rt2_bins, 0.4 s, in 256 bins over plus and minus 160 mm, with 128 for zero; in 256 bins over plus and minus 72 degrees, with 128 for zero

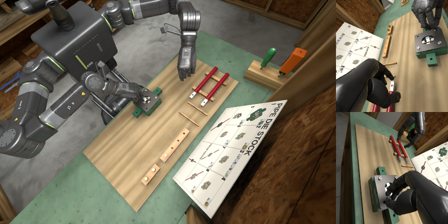R 406 -20 91, 2 2 -100, 65 76 3, 2, tips 16 36 124, 24 54 125, 6 53 125, -10 42 59, -22 41 53. L 529 196 130, 0 0 -100, -50 87 0, 19, tips 15 -23 124, 15 -71 126, 6 -43 74, -10 -40 66, -22 -39 60. Base. Camera 819 -164 742, -33 25 -91, 76 64 -10

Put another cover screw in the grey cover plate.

0 126 124 124 128 128 128 255 128 128 128 128 128 128 128 128 128 128 128 128 128 128 128 128 128 128 128 128 128 204 128 128 128 128 128 128 128 128 128 128 128 128 128 128 128 128 128 128
